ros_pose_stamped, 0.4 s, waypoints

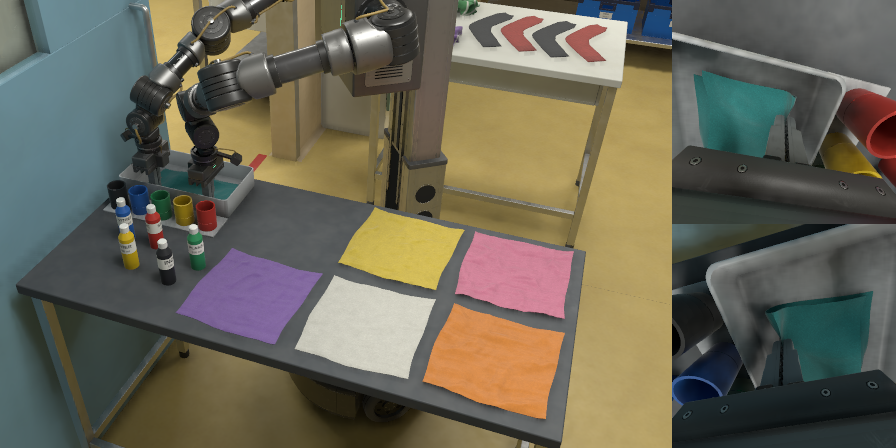R 616 -58 29, 0 1 -100, -59 -81 0, 2. L 485 39 28, 1 0 -100, 59 81 1, 2. Base. Camera 609 1637 1142, -23 -76 -61, -96 28 1
right_pose: {position: {x: 0.6162, y: -0.0576, z: 0.0287}, orientation: {x: -0.951, y: 0.310, z: 0.003, w: 0.002}}
right_gripper: {position: 0.0019}
left_pose: {position: {x: 0.4846, y: 0.0388, z: 0.0285}, orientation: {x: 0.308, y: 0.952, z: 0.002, w: 0.003}}
left_gripper: {position: 0.0020}
base: {forward: 0.0000, left: 0.0000, turn_left: 0.000}

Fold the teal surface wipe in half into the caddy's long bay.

right_pose: {position: {x: 0.6182, y: -0.0559, z: 0.0256}, orientation: {x: -0.951, y: 0.309, z: 0.001, w: 0.003}}
right_gripper: {position: 0.0000}
left_pose: {position: {x: 0.4856, y: 0.0407, z: 0.0256}, orientation: {x: 0.307, y: 0.952, z: 0.002, w: 0.003}}
left_gripper: {position: 0.0000}
